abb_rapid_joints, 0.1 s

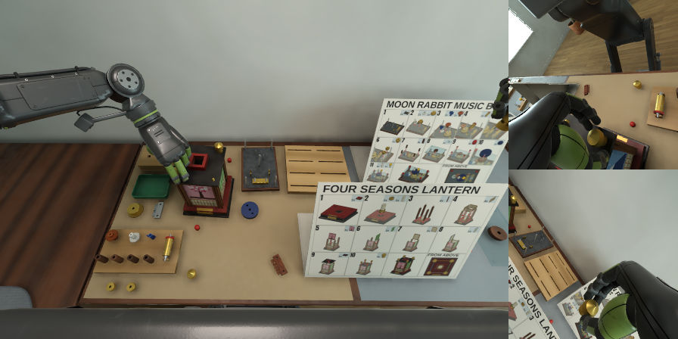R joints 96 95 -60 115 106 -85 1, 352 -396 454, 0 0 -100, 92 40 0, 18, tips 15 28 124, 23 61 125, 6 61 126, -10 43 56, -22 42 51. L joints 96 47 -111 90 131 -79 -103, 410 206 216, 0 1 -100, 71 71 1, 37, tips 15 -21 125, 24 -73 125, 6 -72 125, -10 -40 65, -21 -39 59. Torso joints 472. Base. Head 0 55. Camera 95 -1 679, 57 0 -82, 0 -100 0
T_ROB_R: MoveAbsJ [96.4,94.8,-60.4,115.1,105.7,-85.2,1.1], vmax, fine, tool0;
T_ROB_R: g_MoveTo 17.8;
T_ROB_R: Set_thumb [14.6,28.1,124.3];
T_ROB_R: Set_index [23.5,61.0,125.4];
T_ROB_R: Set_middle [5.8,60.8,125.7];
T_ROB_R: Set_ring [-10.0,43.0,55.9];
T_ROB_R: Set_little [-21.7,41.7,51.1];
T_ROB_L: MoveAbsJ [95.6,47.4,-110.7,90.3,131.0,-78.8,-102.7], vmax, fine, tool0;
T_ROB_L: g_MoveTo 36.8;
T_ROB_L: Set_thumb [15.1,-20.5,124.8];
T_ROB_L: Set_index [24.3,-72.6,125.5];
T_ROB_L: Set_middle [6.5,-72.1,125.3];
T_ROB_L: Set_ring [-9.6,-40.1,65.4];
T_ROB_L: Set_little [-21.4,-39.1,59.4];
Set_torso [471.7];
Set_base [0.0,0.0,0.0];
Set_head [0.1,55.0];

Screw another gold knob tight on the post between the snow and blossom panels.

T_ROB_R: MoveAbsJ [96.3,94.8,-60.4,115.1,105.7,-85.1,1.0], vmax, fine, tool0;
T_ROB_R: g_MoveTo 3.2;
T_ROB_R: Set_thumb [15.9,40.1,121.3];
T_ROB_R: Set_index [22.5,55.2,123.5];
T_ROB_R: Set_middle [5.5,54.0,122.6];
T_ROB_R: Set_ring [-10.1,43.3,55.7];
T_ROB_R: Set_little [-21.0,40.8,51.9];
T_ROB_L: MoveAbsJ [97.2,55.9,-112.4,98.7,129.4,-62.7,-81.1], vmax, fine, tool0;
T_ROB_L: g_MoveTo 36.7;
T_ROB_L: Set_thumb [15.0,-20.7,124.8];
T_ROB_L: Set_middle [6.5,-72.6,125.3];
T_ROB_L: Set_ring [-9.7,-40.2,65.1];
T_ROB_L: Set_little [-21.2,-39.1,59.7];
Set_torso [473.5];
Set_head [-0.1,54.9];
